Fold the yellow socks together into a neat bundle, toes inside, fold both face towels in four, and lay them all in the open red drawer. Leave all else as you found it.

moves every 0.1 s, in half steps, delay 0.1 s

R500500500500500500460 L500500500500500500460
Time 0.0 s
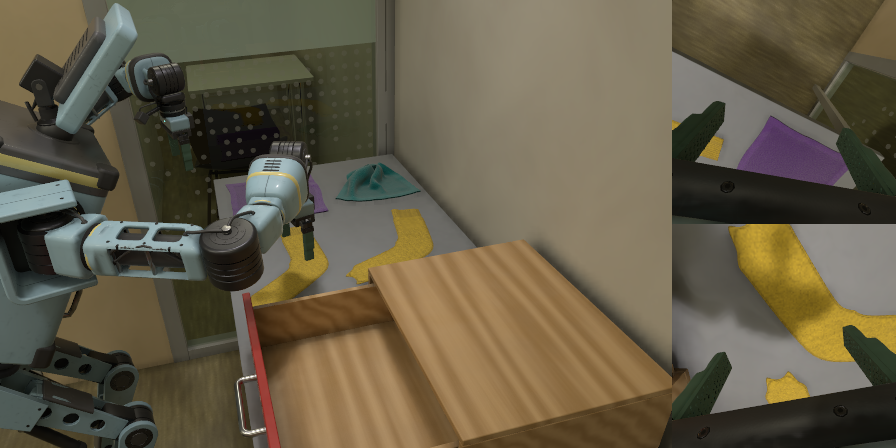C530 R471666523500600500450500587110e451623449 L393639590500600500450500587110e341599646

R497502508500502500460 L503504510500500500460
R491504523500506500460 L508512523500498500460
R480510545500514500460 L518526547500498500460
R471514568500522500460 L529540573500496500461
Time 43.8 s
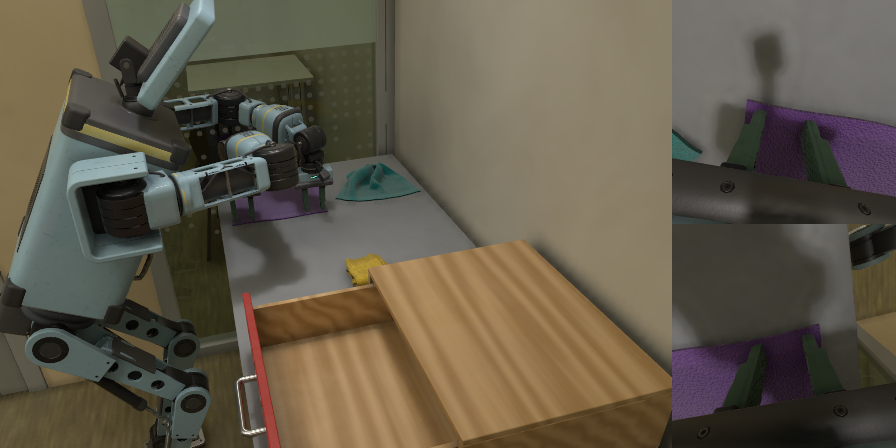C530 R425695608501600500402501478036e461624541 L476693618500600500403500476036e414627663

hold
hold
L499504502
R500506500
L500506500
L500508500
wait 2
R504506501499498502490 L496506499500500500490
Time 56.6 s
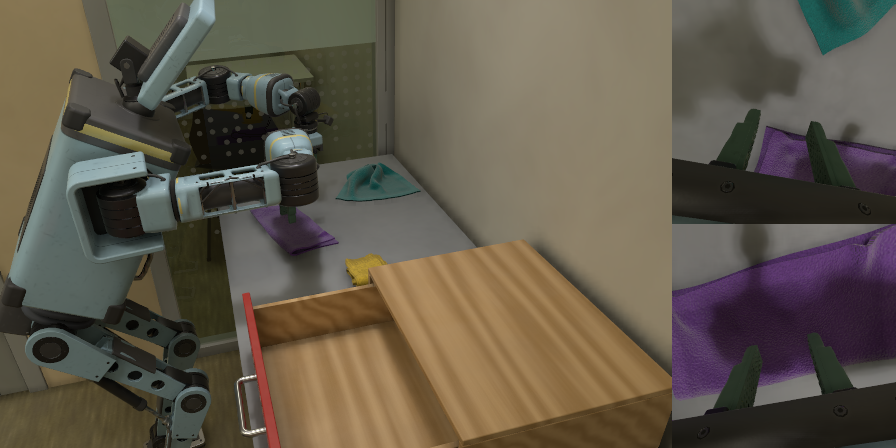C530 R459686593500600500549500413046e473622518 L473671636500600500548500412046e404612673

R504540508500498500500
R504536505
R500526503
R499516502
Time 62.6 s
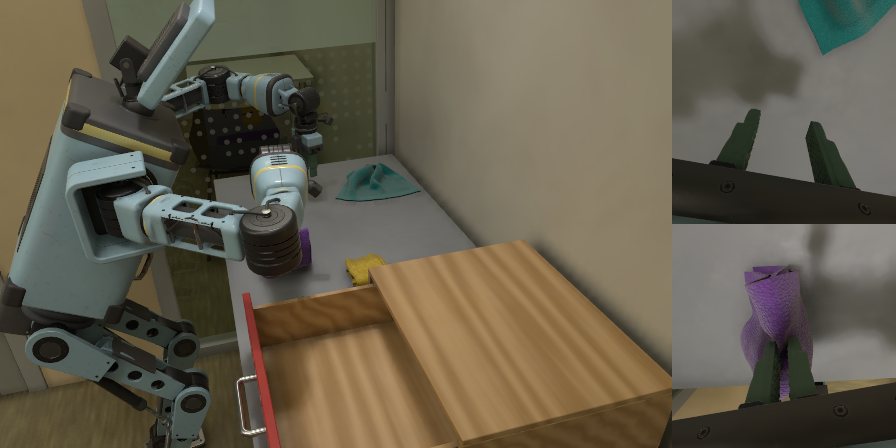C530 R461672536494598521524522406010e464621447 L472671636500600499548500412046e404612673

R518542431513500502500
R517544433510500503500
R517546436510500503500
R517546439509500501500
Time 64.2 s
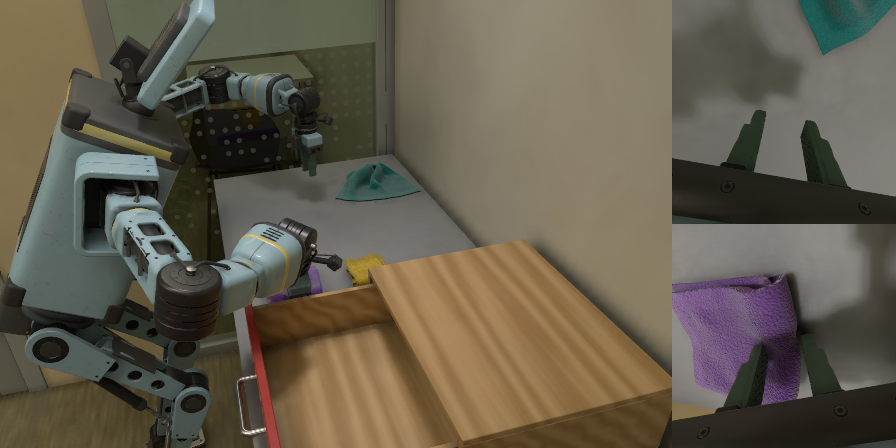C530 R469692507491594533524535409049e439625422 L472671636500600500548500412036e404612673

hold
hold
R500500497
R500498497
R500496497
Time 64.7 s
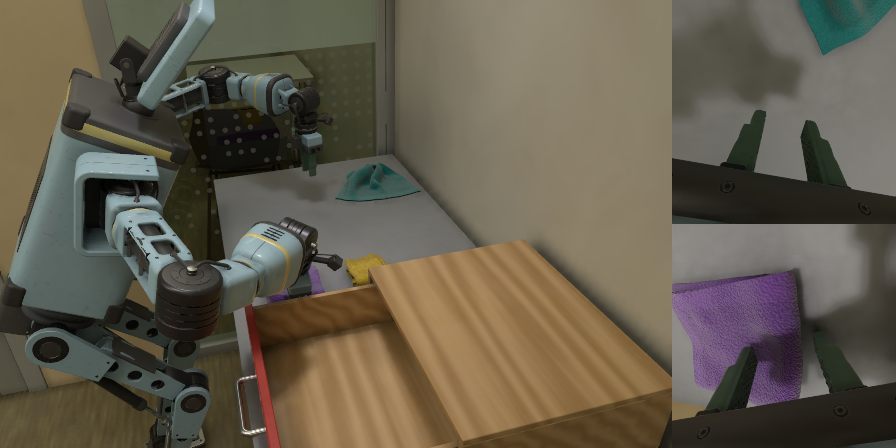C530 R469692507490594533524534409056e439625422 L472671636500600500548500412036e404612673

R502496497
R502494494498500499500
R502488494497500498500
R501474496491502499500 L500500500500502500500
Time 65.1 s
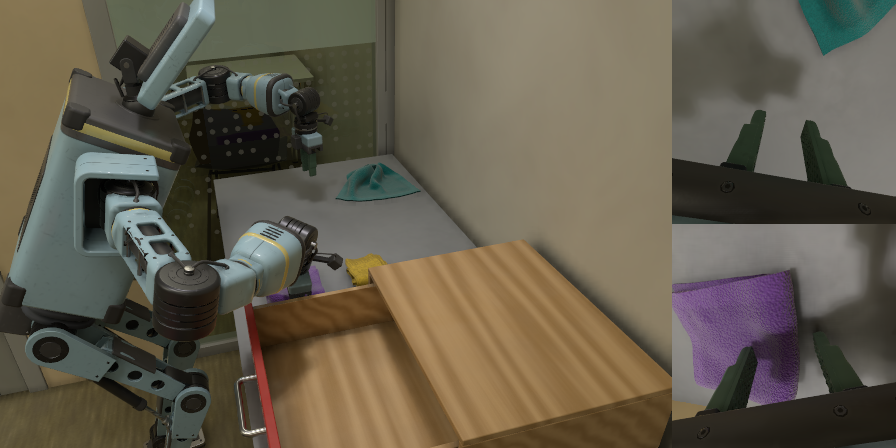C530 R469690506491594532524533409056e438625421 L472671636500600500548500412036e404612673

R501458498482506497500 L503502500500504500500
R498452516481514499500 L507502497500512500500
R493458547483526503500 L510504497500522500500
R488468575485540507500 L515506496500532500500
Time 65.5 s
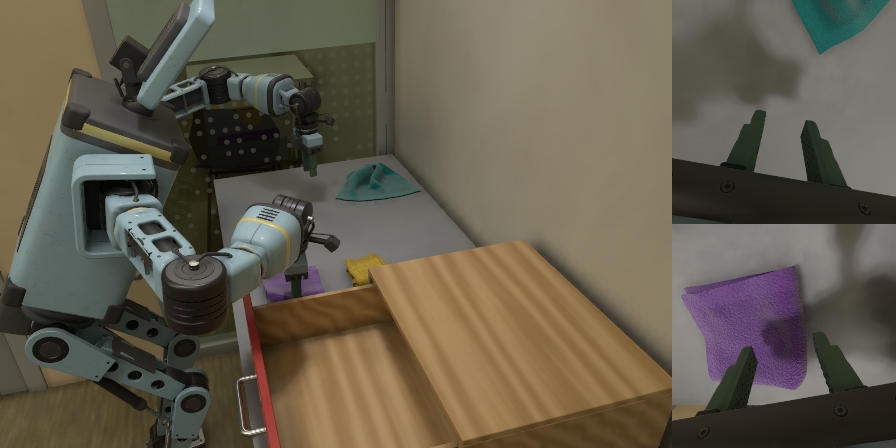C530 R469681510494598521513521403056e445624426 L474672636500600500540500408036e405613672

R484476597487550508500e591498586 L521508495500540500500
R481486608490556507500 L522508494500544500500
R479492611491558509500 L522508494500546500500
R478496612491558509500 L520508492501548498500
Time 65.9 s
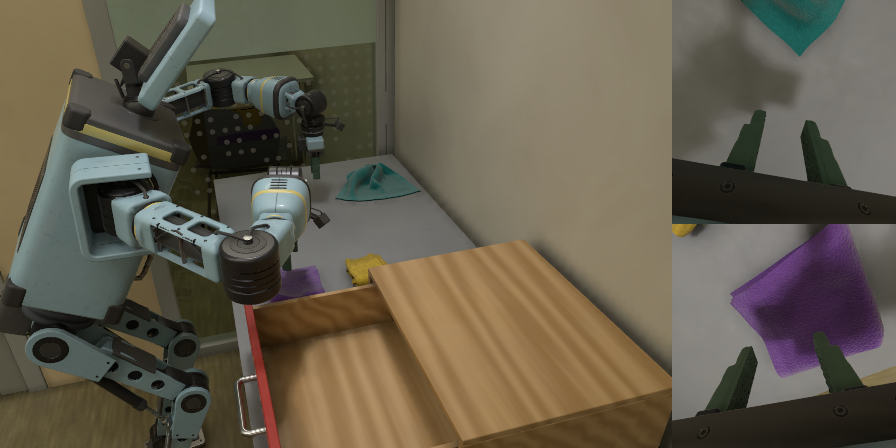C530 R465677533496599515473513405056e464624447 L478673635500600500508500400036e409614669

R478498612493560507500 L520508492501546498500
R481500612494560505500 L522508494500546500500
R481500612494558505500e535496629 L522508494500546500500
R479500611492558504500e525490629 L522508494500546500500
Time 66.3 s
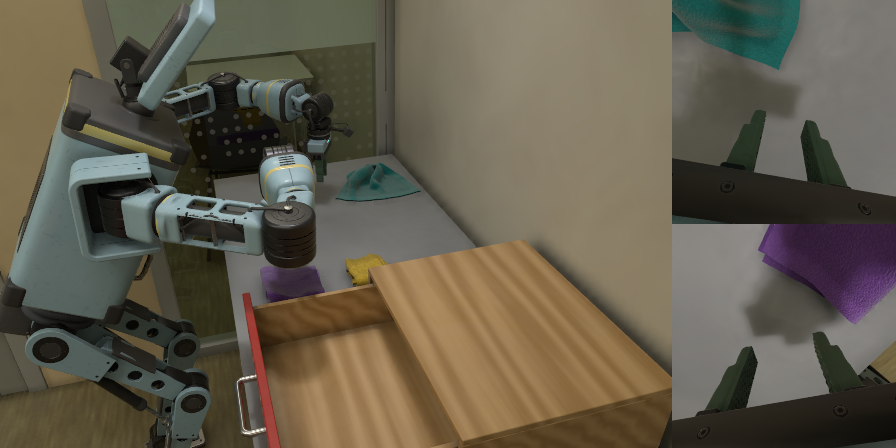C530 R460677558497599511434506425056e476625476 L483675633500600500473500404036e412616665

R479500611492560504500 L522508494500546500500
R479502611493560503500 L522510494500546500500
R479500614494558501500 L522506494500546500500
R481502612494558501500 L520508492500546500500
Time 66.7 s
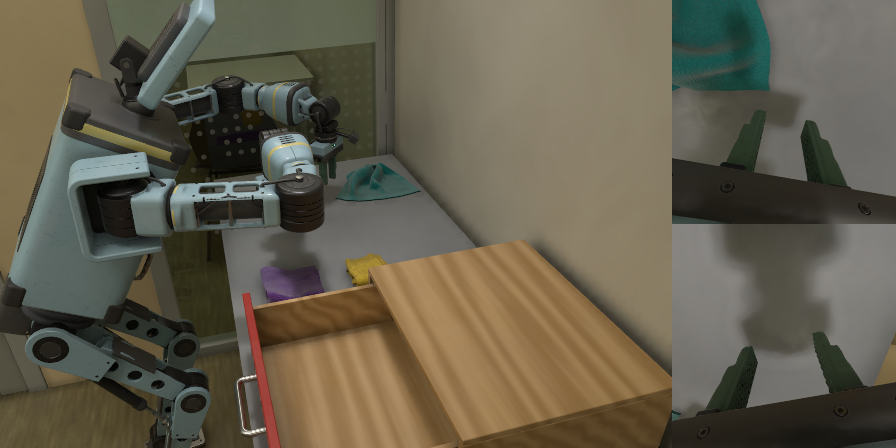C530 R456677582498600506408501461056e476625504 L488677631500600500442500419036e416618660

R479506614494560501500e470496619 L522508494500546500500
R480512609494558501500e462496613 L522508494500544500500
R482514603496554499500 L520508492498544499500
R485514585497544498500 L516506495498536499500
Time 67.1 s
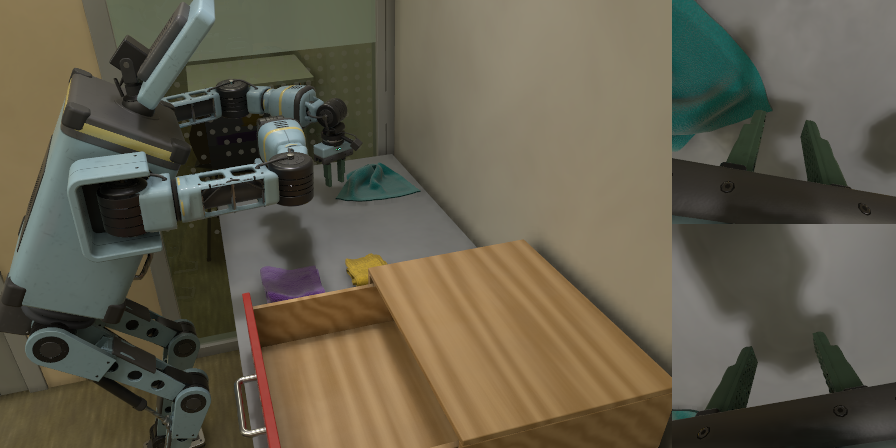C530 R451679606499600501400499503056e468625530 L492679630500600500418500443036e420620656

R490510562498532499500 L511502495501524498500
R495506534500518500500 L507502497501514498500
R499502512
R502500501501502498500
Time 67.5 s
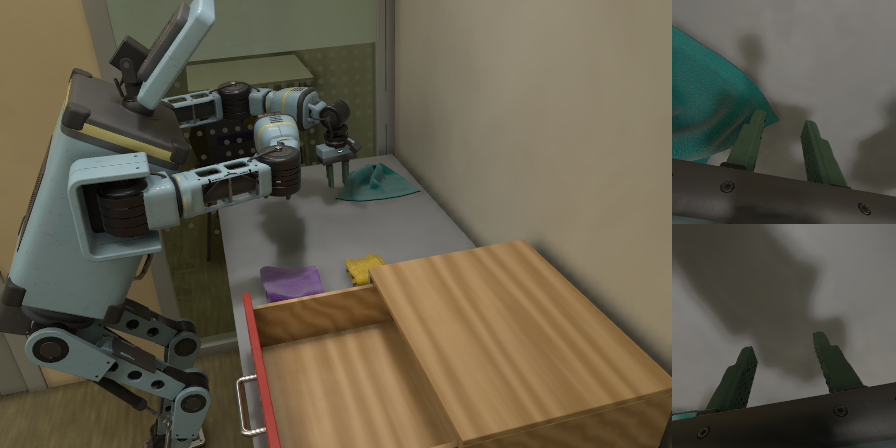C530 R449680615500600500402500519056e463625538 L494679629501600500411501454036e421620654

hold
R500500500500500500500
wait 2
B503501498
B511506494
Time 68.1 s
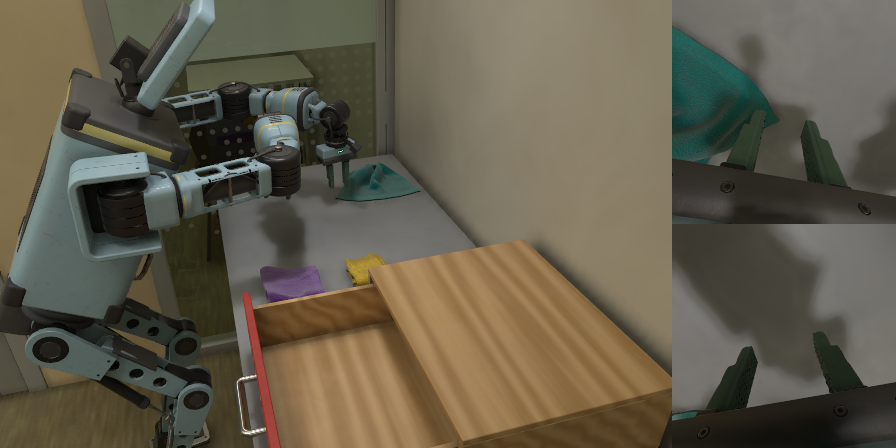C530 R450680615500600500402500519056e463625538 L494679629501600500411501454036e421620654

B523513487
B535519481
B544524476
B550528473
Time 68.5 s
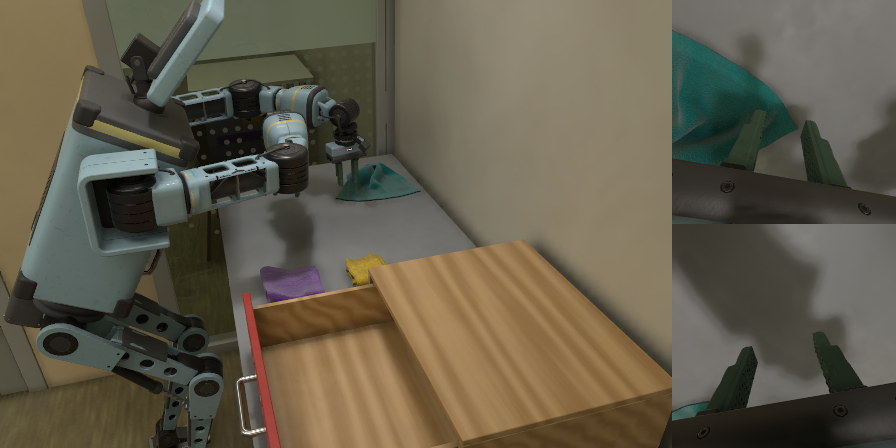C530 R458680619500600500403500523056e470625542 L503679632501600500410501457036e431620660

B554529471
B553528471
B550527473
B544524476
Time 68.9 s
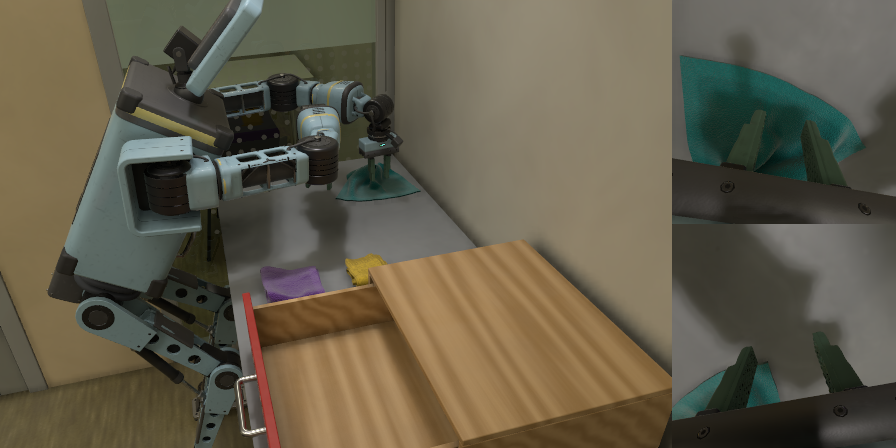C530 R485680630500600500405500532056e490625554 L532680639501600500406500466036e465620674

B535519481
B524513487
B512506493
hold
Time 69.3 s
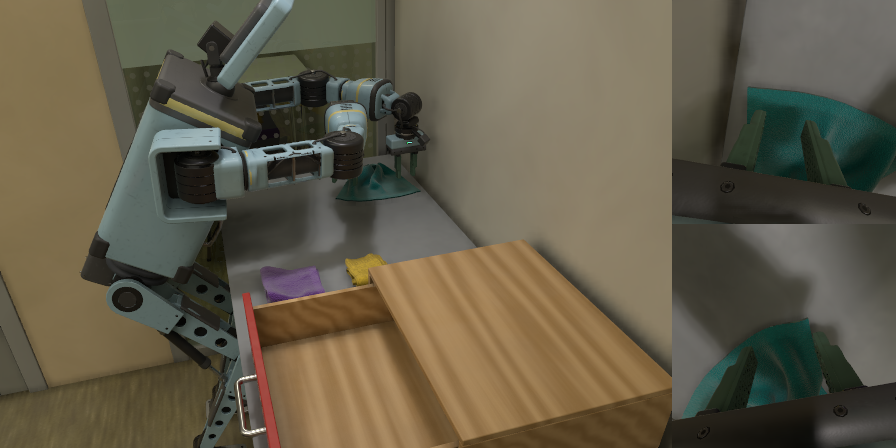C530 R501681635500600500407500537056e500625558 L547680642500600500404500471036e479620679

hold
hold
hold
hold
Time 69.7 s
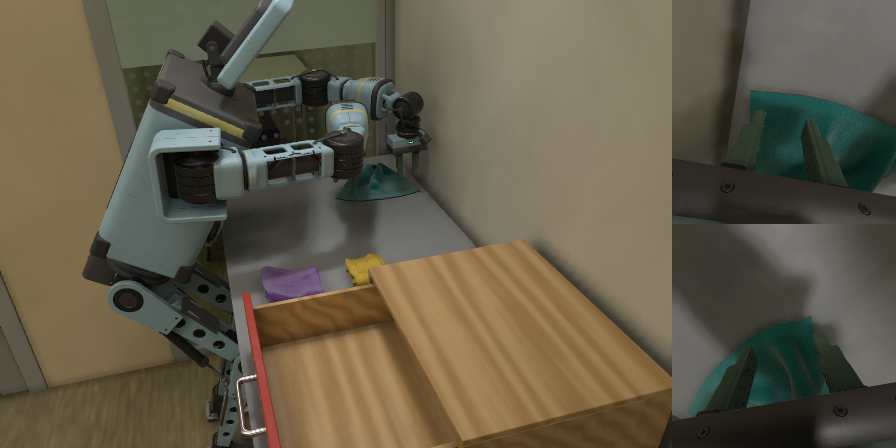C530 R500680635500600500407500537056e499625557 L546679641501600500404501471036e479620679

hold
hold
R500504500500500500480 L500504500
R501520506 L499524504
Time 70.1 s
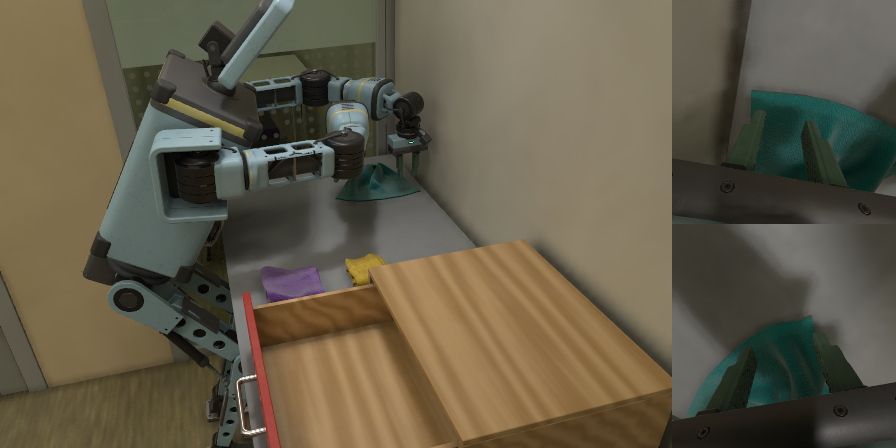C530 R500680635500600500407500537056e499625557 L547679641501600500404501471036e479620679

R501534508 L498542506
R501542508 L497550508
R500544507 L497550508500502500500
R499540504 L496542505
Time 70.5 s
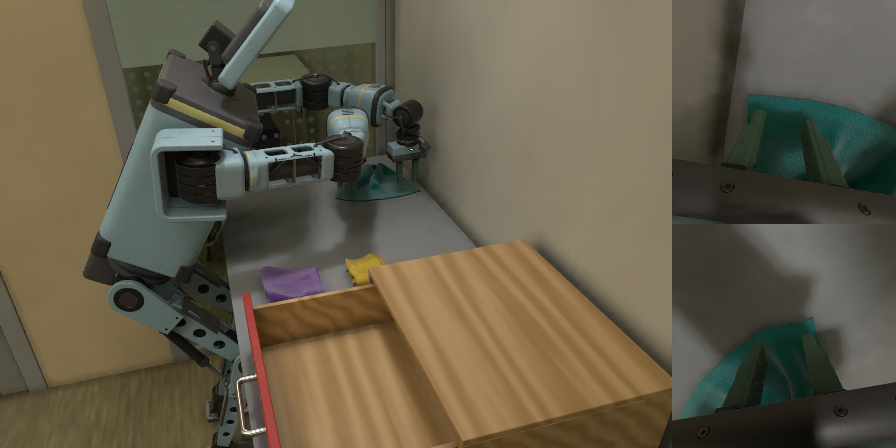C530 R500688636500600500407500537036e498630559 L546688642501600500404501471036e479625680

R500530503 L499530502
R502518501 L500518500
R500510500 L500512500
R500506500 L500510500
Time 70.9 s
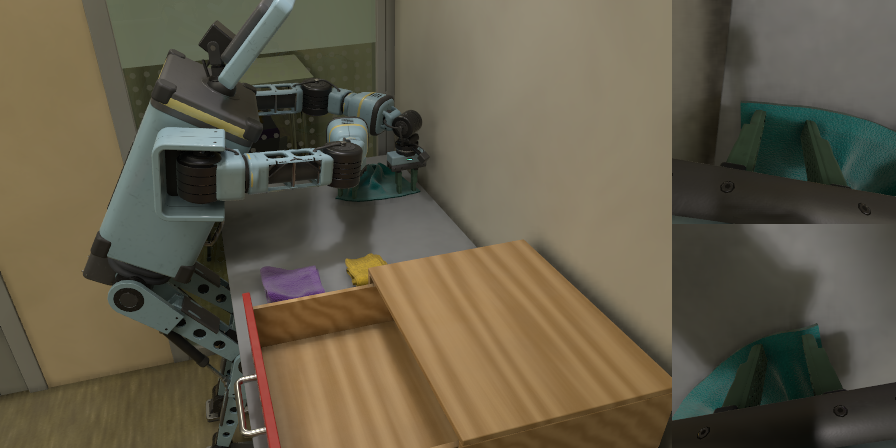C530 R500693637500600500407500537036e497633560 L546693643501600500404501472036e478627679

R500506500
hold
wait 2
R502504501 L500508500
R502506501
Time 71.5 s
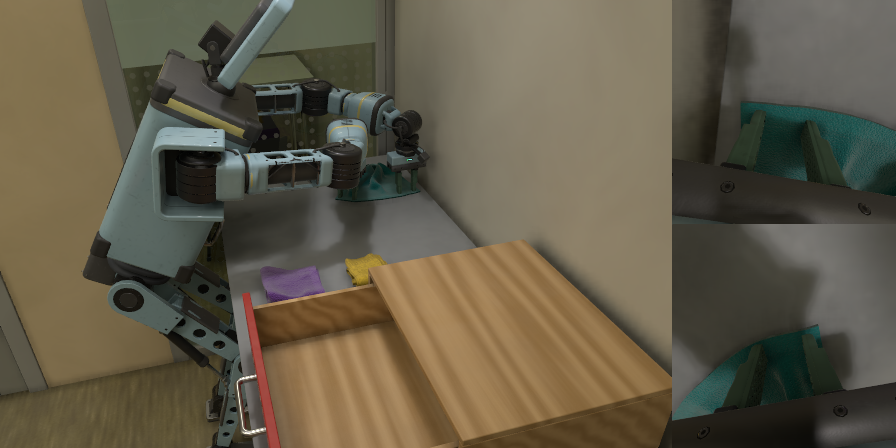C530 R500694637500600500407500537036e497633560 L546693643501600500404501472036e479627679

hold
R500506500
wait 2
R506506499500500500490 L496508499500500503490
R510506497500500500490 L491508496500500503490
R511506495499500502490 L489508495500500500490
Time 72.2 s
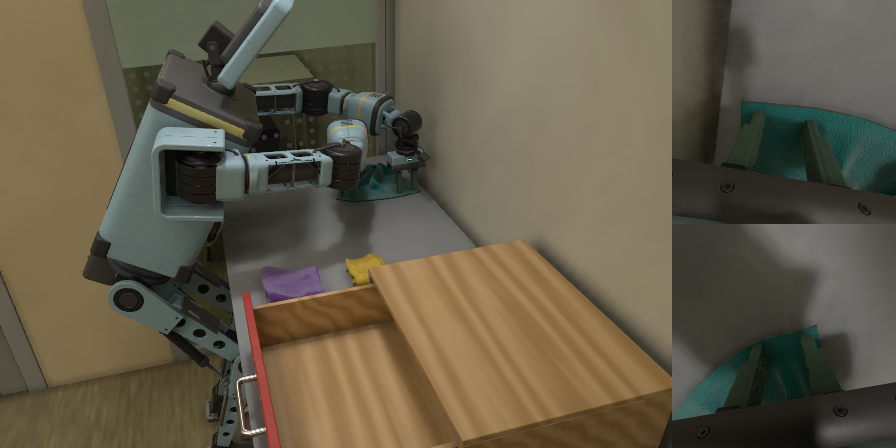C530 R501694637500600500407500537026e497634560 L546693642500600500404500472026e478627679

R512506494499500502490 L491508496500500500490
R511506495500500500491 L492508497500500500490
R511506495500500500492 L492508497500500500492
R506504499 L494506498499500502495
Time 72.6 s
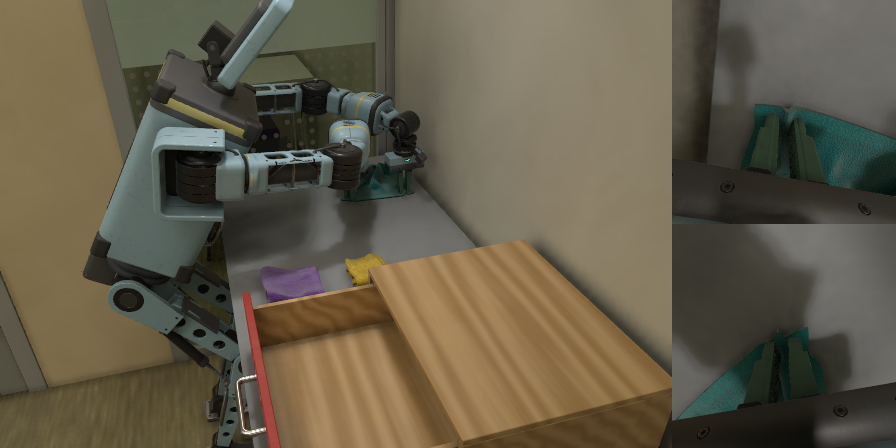C530 R503694636500600500407500537008e498634559 L544693642501600500404501472007e478627681

R503502500 L497504498
L498504499
hold
hold
R497488493 L497488493502500501490
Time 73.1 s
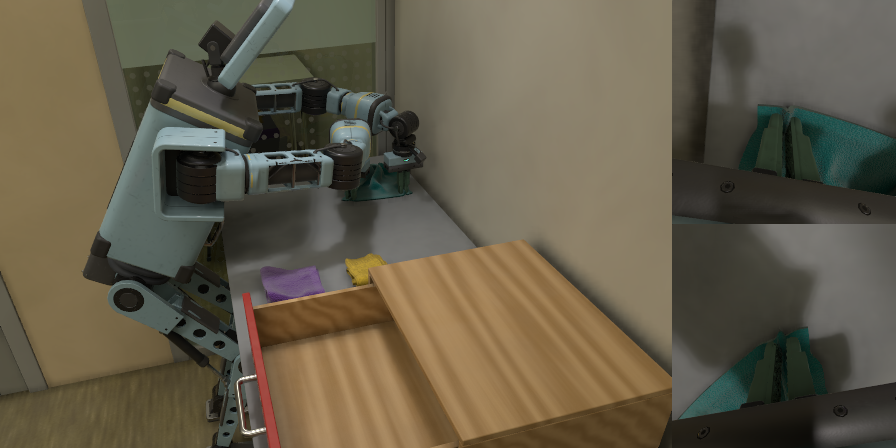C530 R503694636500600500407500537008e498634559 L544693642500600500404500472005e478627681

R494468488 L494468488
R488438479500502500495 L491438479
R481416472500500500500 L488414472
R483404465500496500500e517444466 L488402469500498500500
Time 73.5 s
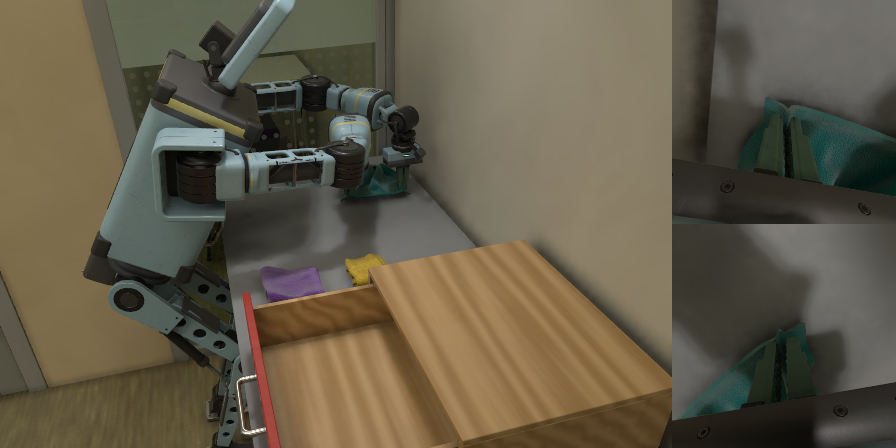C530 R501685633500600500407500537005e500628554 L542684638500600500404500472004e478621681

R485402462500490500500 L490400470499494502500
R492402457500480500500 L492400477499486502500
R497404453499472502500 L493402483500482500500
R502404450499468502500 L495404486500478500500
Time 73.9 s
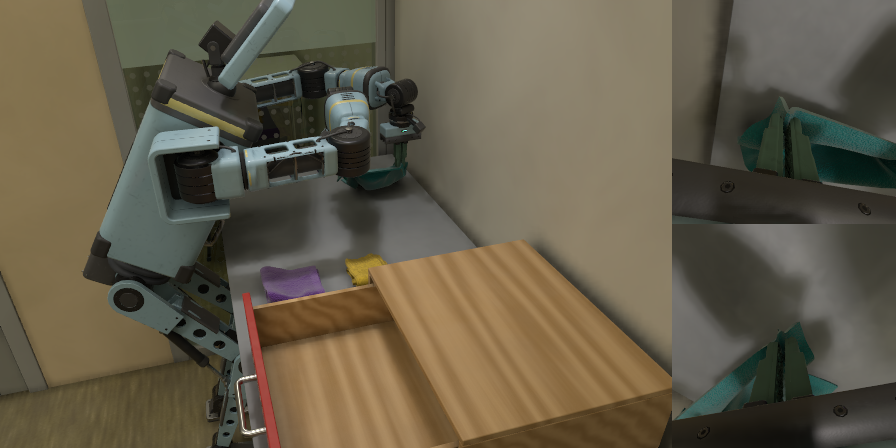C530 R499663624501600501404500527005e503616545 L539662633500600500406500465004e478610680

R508408449498464499500e504438456 L495406489500476500500
R516418447498454499500e500432453 L497416493500470500500e497452483
R523428448499446502500e497438453 L497428498500466500500
R534438446499438502500e496450448 L498438503500460500500
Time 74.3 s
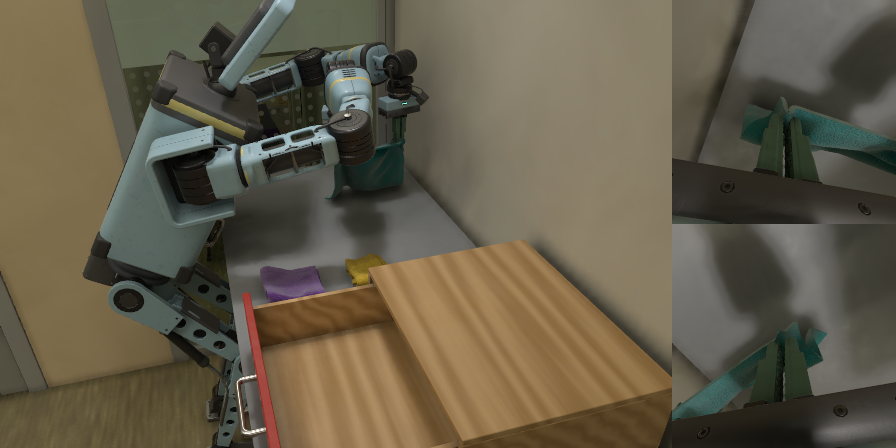C530 R501644612501600500400501496005e504603535 L538643631500600500415500447004e477600676

R543448444500432500500e494458446 L497448508502456501500
R548454448500428500500e492462453 L497454508500456500500
R548462454500428500500e492470460 L494462505500456500500
R554472460500428500500e494480471 L493470507500454500500
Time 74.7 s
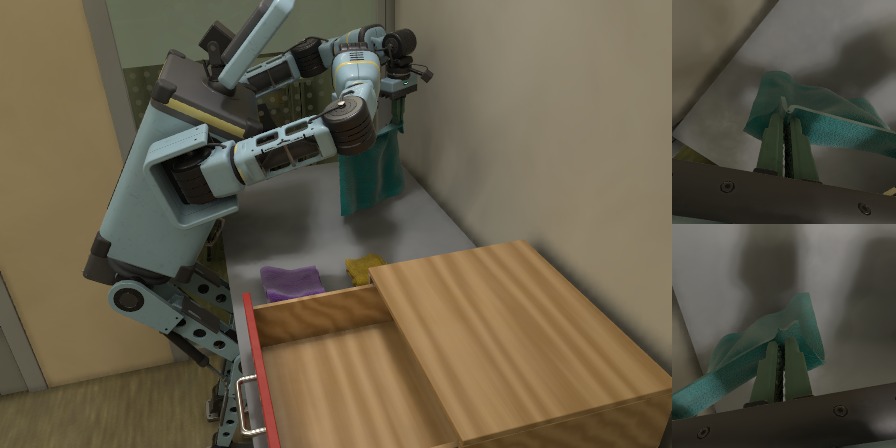C530 R509633602500600500412500453005e503596527 L537633632499600500433499426004e476596676

R559482466500428500500e497492480 L491482506502454501500
R563488471500428500500e500500490 L492488504502456501500
R565490475500428497500e497494493 L490490503500456500500
R567494479500428497500e497494500 L490494500500454500500
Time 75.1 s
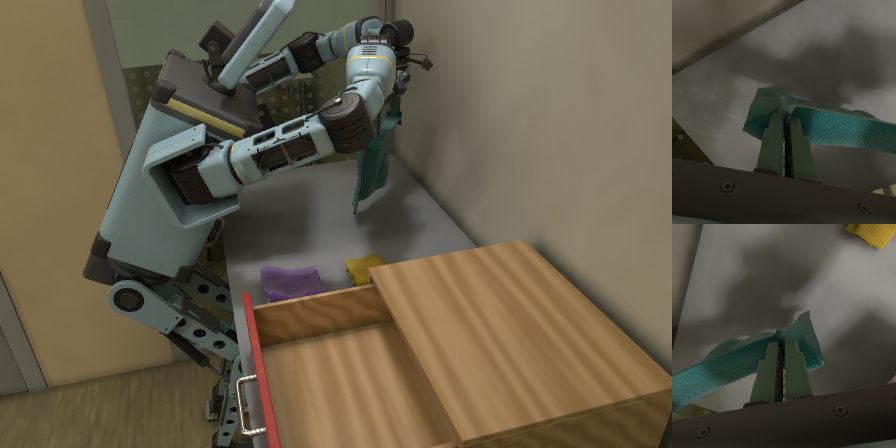C530 R523628593499600500454500411005e502593522 L535627633499600500466500406004e474592677

R565494485501428498500e502502514 L490494497500454500500
R563496491500432500500e502508521 L489496495500458500500
R561498495500436500500e502506528 L490498493500460500500
R547500497500450497500 L492498494500470500500
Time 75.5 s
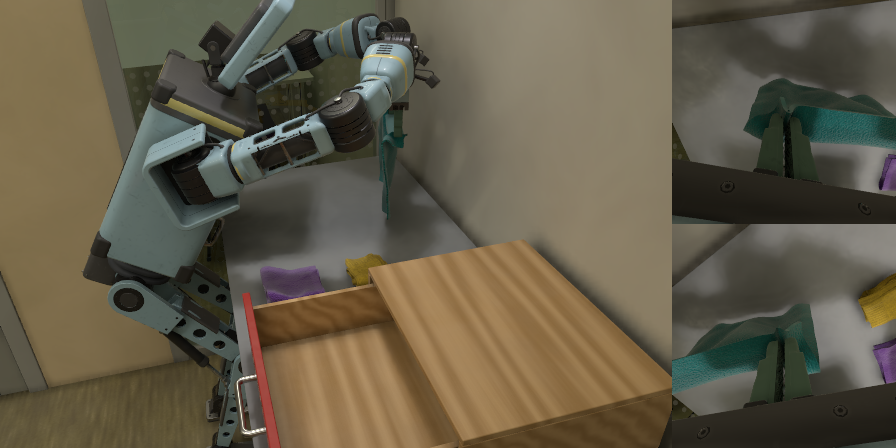C530 R537627590499600500504500400004e502594526 L533626632499600500498499400004e473590678

R530500497500468497500 L495498496500480500500
R514500498500484500500
R504500498
hold
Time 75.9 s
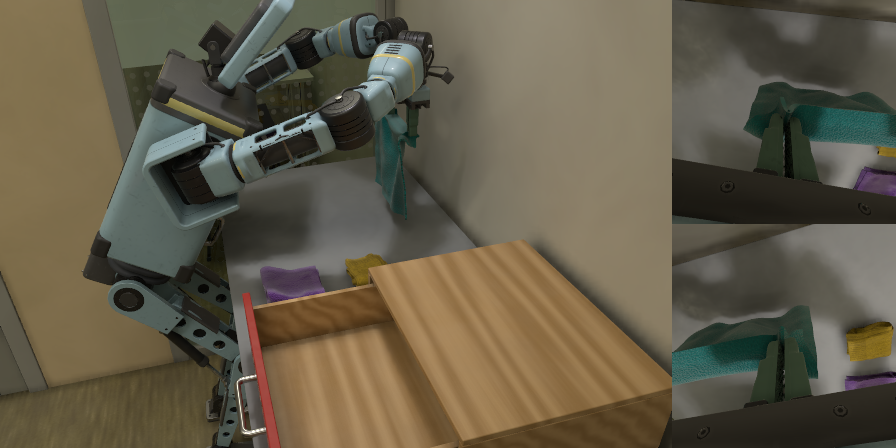C530 R543627590499600501525501403004e502595528 L532626631500600499511499401004e473590678

hold
hold
hold
hold
